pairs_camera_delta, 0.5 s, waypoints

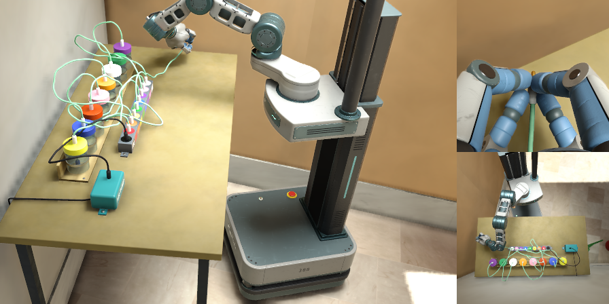R -176 -474 2195, 36 7 93, 36 91 -21, 14, tips 0 -15 156, 10 0 155, 0 18 157, -19 0 158. Base. Camera 1049, 6 -79 -61

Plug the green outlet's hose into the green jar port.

position x=+0 y=+0 z=+0 grip=-13 thumb thumb_x=+0 thumb_y=+1 thumb_z=-1 index index_x=-2 index_y=+0 index_z=-1 middle middle_x=+0 middle_y=-8 middle_z=-3 ring ring_x=+8 ring_y=+0 ring_z=-4 | base forward=+0 left=+0 turn_left=+0.0
